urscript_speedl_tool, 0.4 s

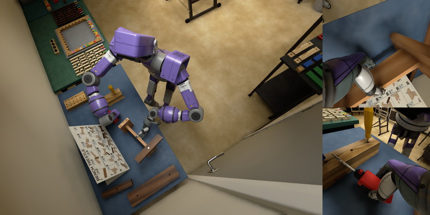R -469 1266 426, -40 92 0, 55 24 80, 36, tips 17 20 124, 19 71 126, 3 71 125, -13 69 122. L -239 1219 246, -70 1 -72, -2 -100 1, 63, tips 15 -10 124, 21 -88 126, 4 -88 126, -13 -88 122. Base. Camera 2111, -6 93 36, 100 6 0

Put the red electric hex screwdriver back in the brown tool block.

speedl(in_tool([-0.010, -0.006, -0.090, 0.00, 0.00, 0.00]), a=5) # right
rq_move(197) # right
set_thumb([-0.003, 0.001, 0.002]) # right
set_index([0.000, 0.000, 0.000]) # right
set_middle([0.000, 0.000, 0.000]) # right
set_ring([0.000, 0.000, 0.000]) # right
speedl(in_tool([0.000, 0.000, 0.000, 0.00, 0.00, 0.00]), a=5) # left
rq_move(127) # left
set_thumb([0.000, 0.000, 0.000]) # left
set_index([0.000, 0.000, 0.000]) # left
set_middle([0.000, 0.000, 0.000]) # left
set_ring([0.000, 0.000, 0.000]) # left
set_base([0.000, 0.000, 0.000])
